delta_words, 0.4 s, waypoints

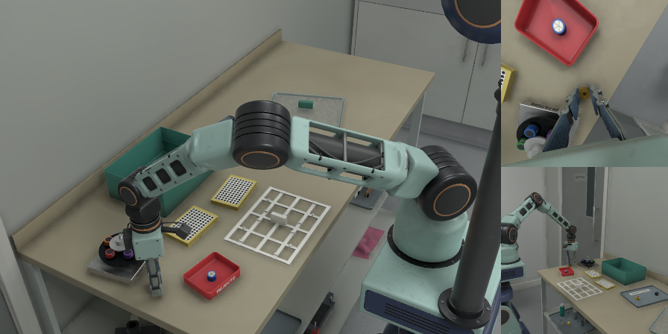R -242 1009 947, 0 100 1, 16 1 -99, 24. Base. Camera 1035, -1 59 81, 100 3 0

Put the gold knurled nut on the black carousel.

R left 3 up 60 away 1 ccw 20 close 6 B500500500
